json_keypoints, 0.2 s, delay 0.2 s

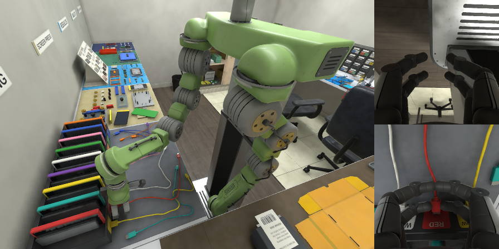R 483 131 843, 9 1 -100, 2 100 1, 0, tips 18 -7 130, 18 4 131, -18 13 130, -18 -15 130. L 18 198 462, -27 0 -96, 0 -100 0, 30, tips 18 23 147, 18 -23 147, -18 -23 147, -18 23 147. Base. Camera 379 489 1495, -29 -72 -63, -94 34 4
{"right": {"points": [471.7, 130.0, 962.5, 482.5, 120.7, 842.9, 482.8, 140.7, 843.0], "thumb": [18.3, -7.2, 130.4], "index": [18.4, 4.0, 130.5], "middle": [-18.4, 12.6, 129.7], "ring": [-18.4, -15.2, 129.5]}, "left": {"points": [49.9, 198.1, 577.9, 18.0, 172.9, 462.3, 17.9, 223.0, 462.3], "thumb": [18.4, 23.2, 146.7], "index": [18.4, -22.8, 146.8], "middle": [-18.4, -22.8, 146.8], "ring": [-18.4, 23.0, 146.6]}, "base": [0.0, 0.0, 0.000]}

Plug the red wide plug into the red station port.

{"right": {"points": [480.1, 130.0, 962.8, 491.0, 120.7, 843.2, 491.3, 140.7, 843.4], "thumb": [18.6, 9.7, 116.6], "index": [18.4, -21.3, 109.1], "middle": [-18.4, -11.9, 111.5], "ring": [-18.4, 9.9, 111.9]}, "left": {"points": [49.9, 198.0, 577.9, 18.0, 172.8, 462.3, 17.9, 223.1, 462.3], "thumb": [18.4, 23.3, 146.0], "index": [18.4, -23.1, 146.9], "middle": [-18.4, -23.1, 146.9], "ring": [-18.4, 22.9, 147.1]}, "base": [-0.1, 0.0, 0.000]}
